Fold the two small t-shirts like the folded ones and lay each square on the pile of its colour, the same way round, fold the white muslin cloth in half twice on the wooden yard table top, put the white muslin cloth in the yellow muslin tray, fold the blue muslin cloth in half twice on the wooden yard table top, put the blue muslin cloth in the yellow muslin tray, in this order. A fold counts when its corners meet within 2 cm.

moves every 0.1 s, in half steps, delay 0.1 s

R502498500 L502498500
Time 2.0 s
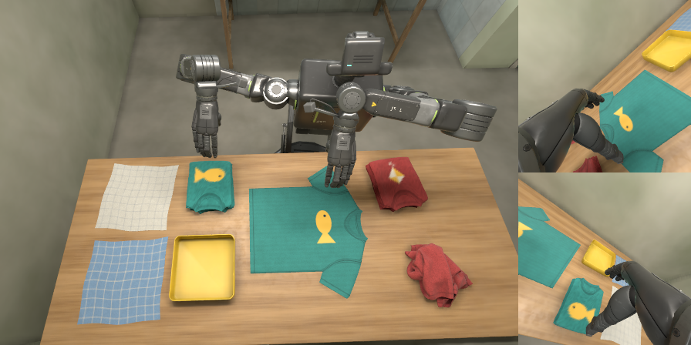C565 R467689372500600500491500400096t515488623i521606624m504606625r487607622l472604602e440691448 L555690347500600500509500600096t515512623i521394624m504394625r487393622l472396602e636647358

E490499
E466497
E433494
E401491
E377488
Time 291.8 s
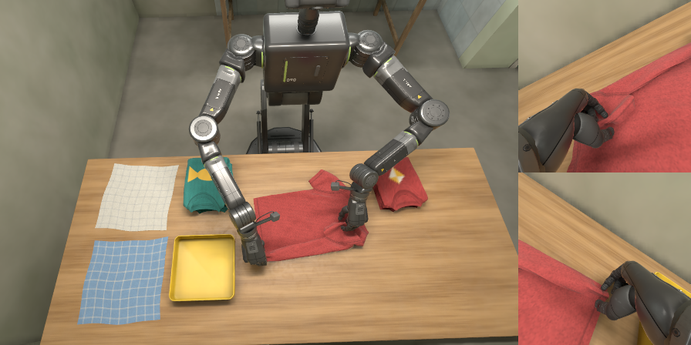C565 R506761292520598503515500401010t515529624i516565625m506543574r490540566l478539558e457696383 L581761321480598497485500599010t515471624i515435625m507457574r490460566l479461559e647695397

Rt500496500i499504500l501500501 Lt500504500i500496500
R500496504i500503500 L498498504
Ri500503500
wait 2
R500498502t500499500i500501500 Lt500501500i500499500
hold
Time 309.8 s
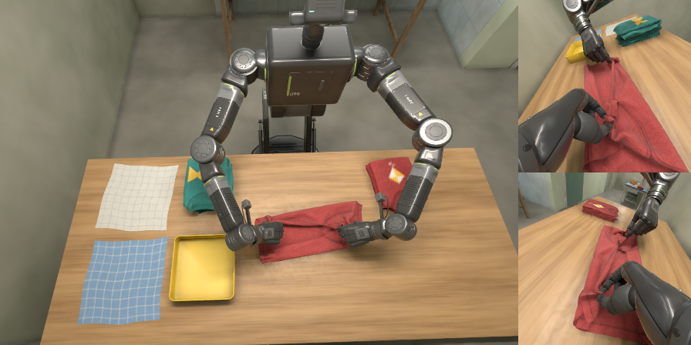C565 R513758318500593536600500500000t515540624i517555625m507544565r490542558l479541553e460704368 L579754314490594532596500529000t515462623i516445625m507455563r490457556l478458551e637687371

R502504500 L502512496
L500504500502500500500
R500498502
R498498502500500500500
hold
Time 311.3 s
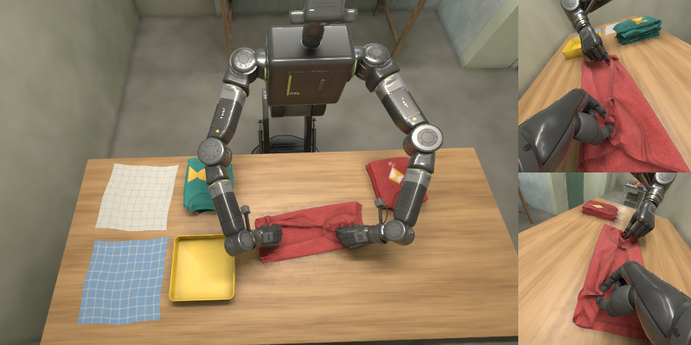C565 R512760317500591540600500500003t515534624i516560625m507544571r490541564l478540557e465704366 L579758314489593536596500529005t515468624i515439626m506456570r490460564l479461558e634692370

R496498502t500496500i500503500m499500502r500499501l500500501 Lt500502500i499498500m500500502
R496498502t500492500i500507500r500499501 Lt500506500i499494500m500500502
R496498502t500497500i500503500m500500501r500499501l500499501 Lt500502500i500498500m500500502
R496498502t500493500i500507500m500500501 Lt500506500i500494500
Rt500497500i500503500 Lt500502500i500498500
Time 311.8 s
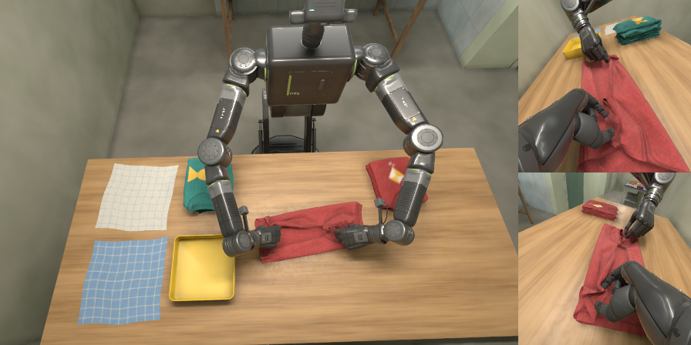C565 R511760317500591540600500500016t515525624i515569625m506544574r490540566l478539559e465704366 L579758314489593536596500529014t515474624i515433625m506456573r490460566l479461560e634692370

R498498502t500495500i500505500 Lt500505500i500496500
hold
hold
hold
hold
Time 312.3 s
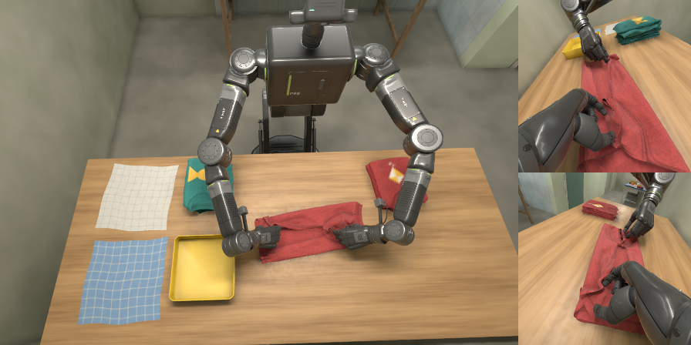C565 R511760316500591540600500500024t515520624i515574625m506544574r490540566l478539559e465704366 L579758314489593536596500529022t514479624i515428625m507456574r490460566l479461560e634692370

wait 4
R500496504
hold
hold
hold
R500488500496500500500 L500488500498500500500
R500476498492498500500 L502476496494500500500
R500464496488496500500e482476501 L502462492490502498500
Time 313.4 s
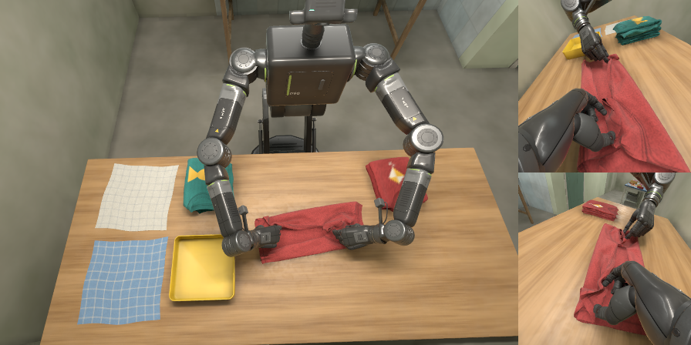C565 R511759316500592540600500500024t515520624i515574625m506544574r490540566l478539559e464704366 L579758314490593536596500529022t514479624i515428626m507456574r490460566l479461560e634692371

R502460498484496499500 L500458494488502496500
R502464500476496499500 L500464498482502493500
R502472508472496499500 L500474506476504493500
R503480518468494499500 L495480518472504493500
R507486530466494499500 L493486530468504491500
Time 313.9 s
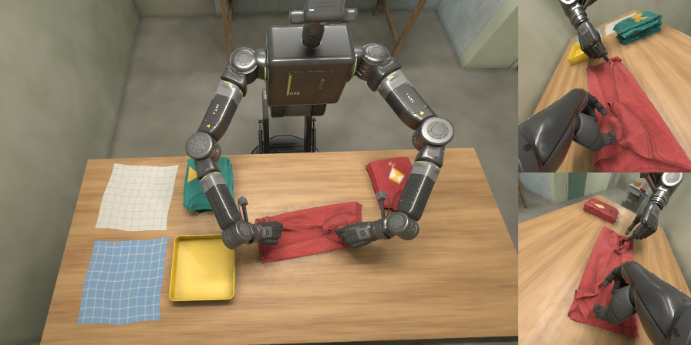C565 R511751315499597523600500504024t515520624i515574625m506544574r490540566l478539559e455699369 L579750312494597522596500527022t515479624i515428626m507456574r490460566l479461560e639685373

R508490540466494497500 L490490542466506491500e547464530
R508492548466494497500 L488492552468506493500e545464532
R508496548472496497500 L486496553472504495500e535468527
R508498546478496497500 L488498550476504495500e525468523
R507498536482496497500 L490496540480504495500e519472519
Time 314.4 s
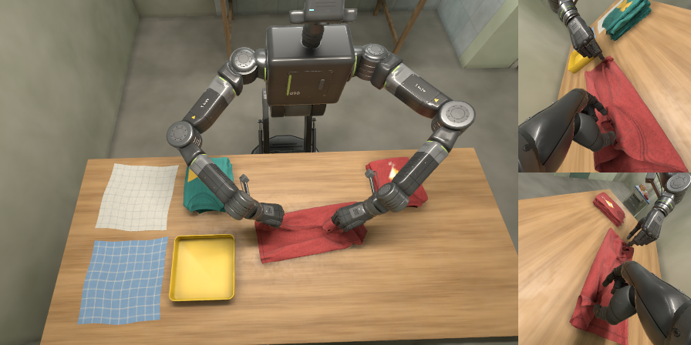C565 R513749324500600493600501509024t515520624i515574625m506544574r490540566l478539559e438699380 L577748322502600494597500523022t515479624i515428626m507456574r490460566l479461560e652676381

R505498528486498497500 L493498532486504497500e512478512
R501500518 L495500520e506490506
L498496508498500500500e504496504
hold
hold
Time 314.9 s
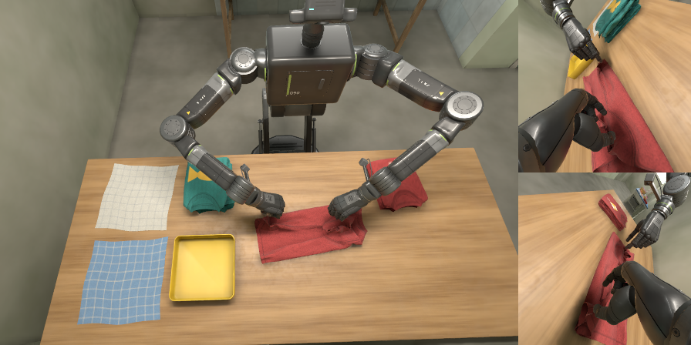C565 R514749330501598483599500510024t515520624i515574625m506544574r490540566l478539559e433699385 L575747328504599483598500521022t515479624i515428626m507456574r490460566l479461560e654671383

R502498502
hold
hold
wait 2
R508506496500498498500t501501500 L500508500494502498500t501499500i500501500
R516516491t501506500i500495500m500500499r500500499l501500499 L500516498488504498500
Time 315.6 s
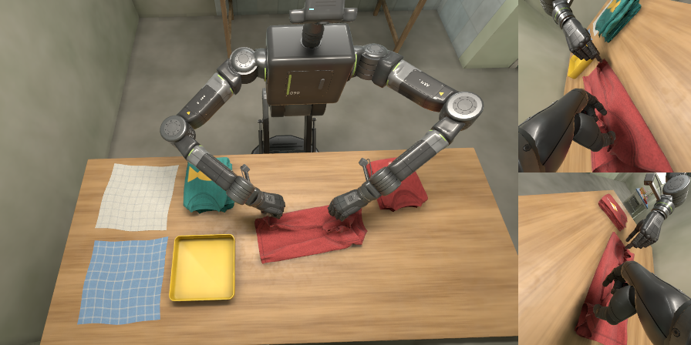C565 R514749330502599483599500510024t515520624i515574625m506544574r490540566l478539559e433699384 L575748328504598483598500521022t515479624i515428626m507456574r490460566l479461560e654671383

R518522491502498498500t500502500i499499500m500499500r499500500l501500500 L500520498488504498500t501495499i501505499r500500499l500500499
R514520491502498500500t500503500i500496500m500499500 L500520498488502498500t500498500i500502500r500500499l501500500
R512520492502496500500t500502500m501500500 L500518498490502498500t500498500i500503500
R510518494502496500500t500500501i500499500m500501500 L500514498490502500500t500494499i500506499m500500498r500500498l500499499
R508516494502498498500t500501500i500498500r501500500 L500514496492502500500t500499500i500501500m500501500r500500501l500499500
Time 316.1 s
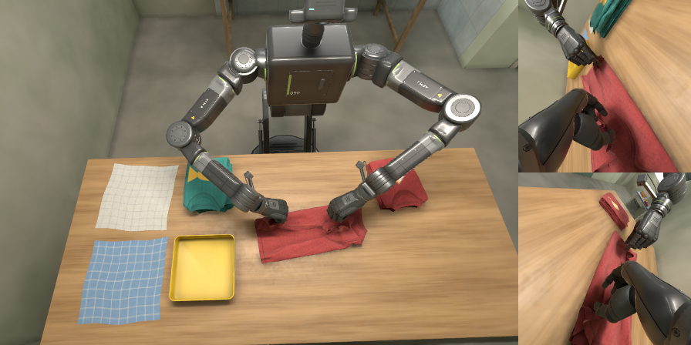C565 R518755327503599485599499513017t515524624i515570625m507543574r489540566l479539559e438702381 L575753326505596473598500518017t515476624i515432625m507456574r490460565l479461560e654672383

R504514494502498500500t500506499i500494499m500500499r501500499l500500499 L500512496494502500500t500501500i500498500m500500501r500500501
R502514496504498500500t500502500i500499500m500500501r501500500l500501500 L500512496494500498500l500500501
R502514498t500499500m500500501l500500501 L502512494
R502512498502498500500r500500501l500500501 L500510494496500500500e492500494
R500512498502498500500 L500508494496500500500
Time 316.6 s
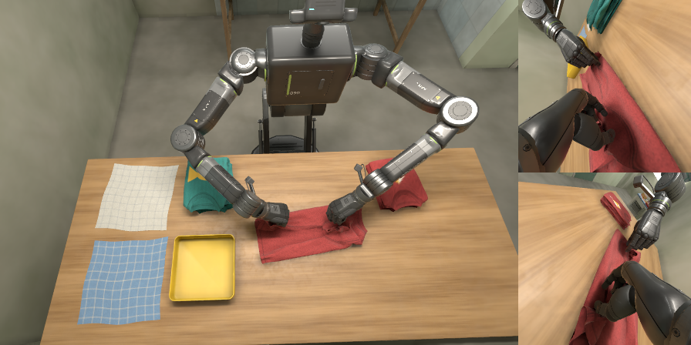C565 R519760325504599488599498515016t515526624i515569625m506544574r491540566l479539560e441705380 L576757324506595468598500518017t515475624i516431625m507456574r490460566l479461560e653673382

R500508498 L502504492
R500506500502500500500 L502504490
L503500486
L503498482
L505496476504500500500
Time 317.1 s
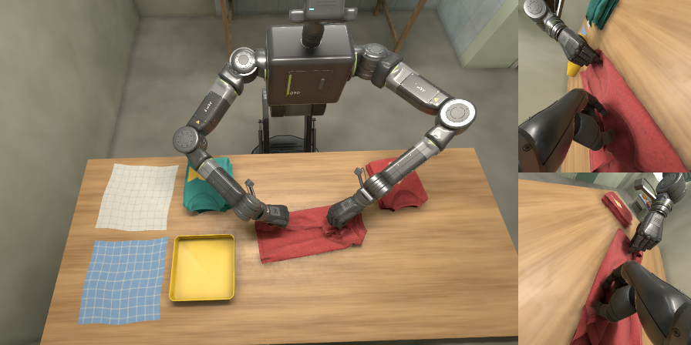C565 R519762325504599490599498515017t515525624i515569625m506544575r491540566l479539560e442706379 L576758321506594467598500517017t515475624i516431625m507456574r490460566l479461560e651674380

L505496474506500502500
L505496472508500502500
L505496470508500502500
L505496470506500500500
L505498472506500500500
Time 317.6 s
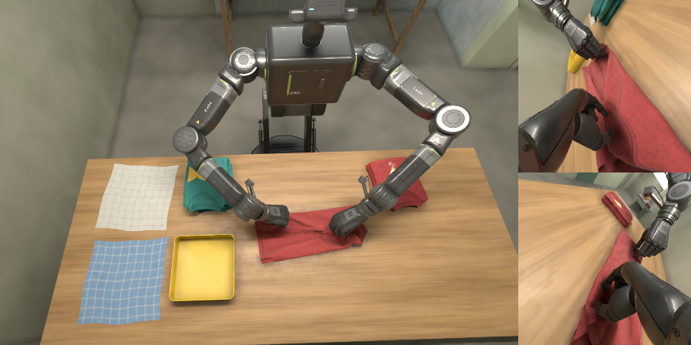C565 R519762325504599490599498515017t515525624i515569625m506544575r491540566l479539560e442706379 L577758314505596473598500518017t515475624i516431625m507456574r490460566l479461560e650680379

L505496472506500500500
L505496474508500502500
L503496476506500502500
L503498482504500502500e484506489
L502500488502500500500
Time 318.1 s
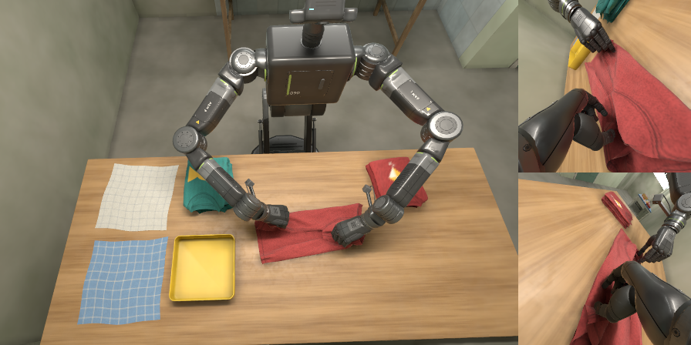C565 R519762325504599490599498515017t515525624i515569625m506544575r491540566l479539560e442706379 L578758307504598479598500517017t515475624i516431625m507456574r490460566l479461560e646685376

R498496502 L502504494
R496494500 L502506498
R496494500 L502506500
R492496500
R486496499
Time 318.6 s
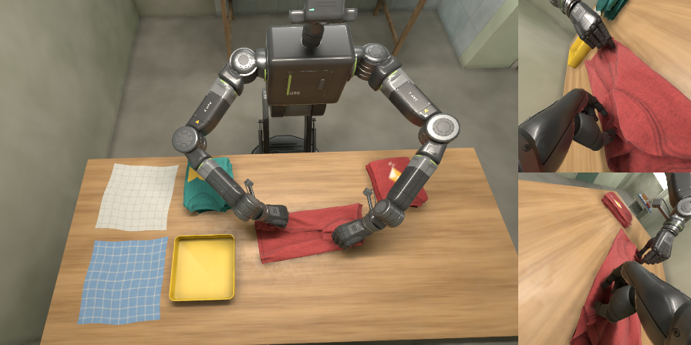C565 R519761325504599490599498515017t515525624i515570625m506544575r491540566l479539560e442706379 L579759305504598480598500517017t515475624i516431625m507456574r490460566l479461560e644686375

R480498497
R474498497e492492504
R472498497
R470496495
R470498495
